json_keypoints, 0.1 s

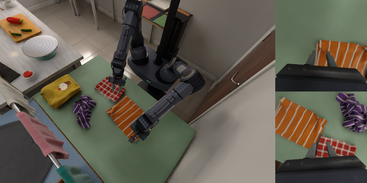R 464 -27 938, 30 11 -95, 46 -89 4, 35. L 589 281 890, 10 -6 -99, -5 -100 5, 35. Base. Camera 773 366 1747, -43 -29 -86, -65 75 7
{"right": {"points": [428.3, -40.1, 1051.2, 451.4, -2.0, 936.4, 476.9, -51.1, 938.6]}, "left": {"points": [577.1, 288.3, 1009.0, 587.9, 253.7, 891.3, 590.7, 308.8, 888.3]}, "base": [0.0, 0.0, 0.000]}

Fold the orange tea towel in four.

{"right": {"points": [415.4, 8.4, 1041.7, 443.4, 49.0, 928.9, 463.7, -2.5, 929.0]}, "left": {"points": [577.1, 288.5, 1002.7, 588.9, 254.0, 885.1, 591.7, 309.1, 882.2]}, "base": [-0.1, -0.1, 0.000]}
